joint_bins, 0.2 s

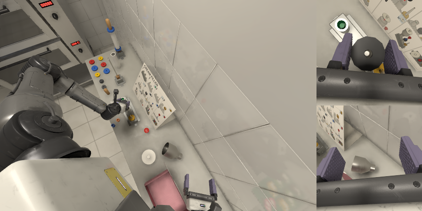R joints -46 -6 6 140 59 -49 115, 251 -155 394, 77 54 -35, 57 -82 0, 94. L joints 17 70 -90 110 -25 -61 -51, 271 441 208, 61 29 -73, 43 -90 0, 53. Torso joints 677. Base. Head 45 69. Camera 200 39 1010, 26 26 -93, 71 -71 0

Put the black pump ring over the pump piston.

128 128 128 128 128 128 128 255 127 126 128 125 127 129 129 118 128 128 128 128 128 128
